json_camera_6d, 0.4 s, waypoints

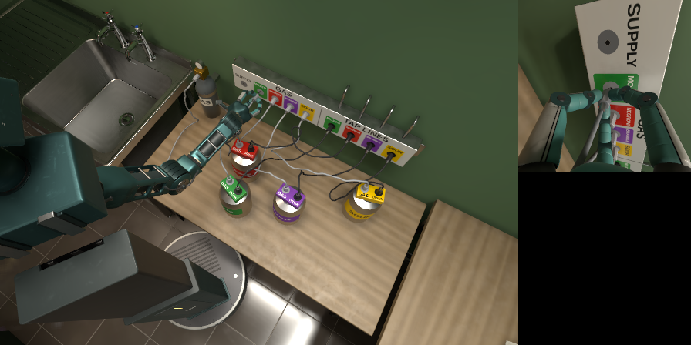R -18 -298 1233, 53 -64 56, 58 -21 -78, 12, tips 0 -13 149, 13 8 149, -13 7 150. Base. Camera 1293, -2 -41 -91
{"arm": {"position": [-0.018, -0.298, 1.233], "rotation": [-0.618, -0.740, -0.265, 0.584, -0.207, -0.785], "gripper": 0.012, "thumb": [0.000, -0.013, 0.149], "index": [0.013, 0.008, 0.149], "middle": [-0.013, 0.007, 0.150]}, "base": [0.000, 0.000, 0.000]}

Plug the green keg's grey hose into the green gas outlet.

{"arm": {"position": [-0.014, -0.307, 1.236], "rotation": [-0.619, -0.740, -0.265, 0.584, -0.208, -0.784], "gripper": 0.023, "thumb": [0.000, 0.013, 0.132], "index": [-0.020, -0.011, 0.121], "middle": [0.022, -0.013, 0.119]}, "base": [0.000, 0.000, 0.000]}
